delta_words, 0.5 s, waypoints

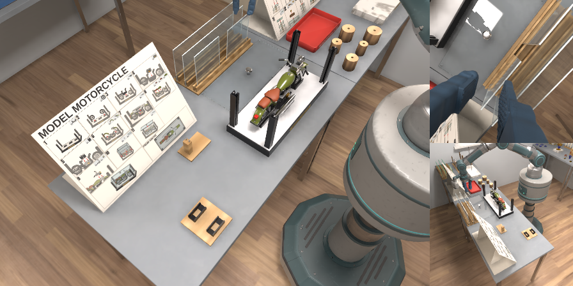R 65 725 1019, 1 100 -1, -95 1 31, 33. Base. Camera 1706, -2 83 55, 100 2 0

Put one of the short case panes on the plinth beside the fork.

R left 26 down 37 away 24 tipaway 1 cw 20 B500500500
